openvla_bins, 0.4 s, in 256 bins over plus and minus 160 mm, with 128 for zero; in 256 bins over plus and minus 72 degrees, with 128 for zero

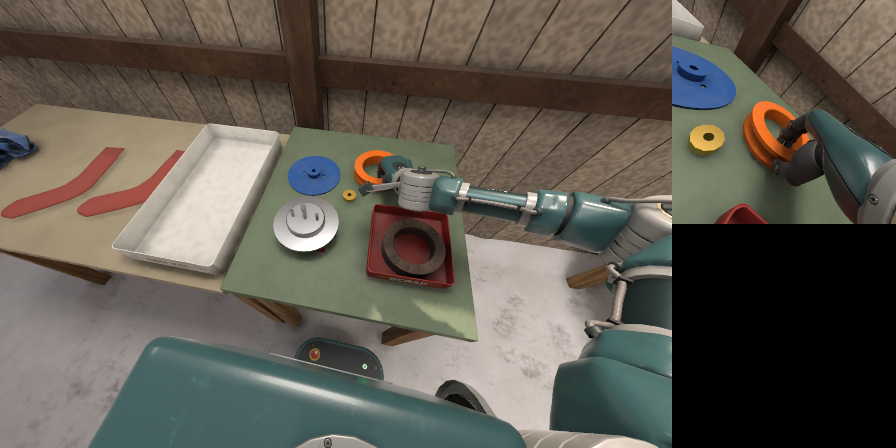R 141 -125 665, -2 23 97, -6 -97 22, 21, tips 15 28 124, 23 64 126, 7 64 125, -10 40 58, -21 40 53. Base. Camera 1383, 0 -52 -85

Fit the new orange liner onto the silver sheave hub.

117 117 89 128 128 128 15 128 128 128 128 128 128 128 128 127 128 128 128 128 129 127 128 128 128
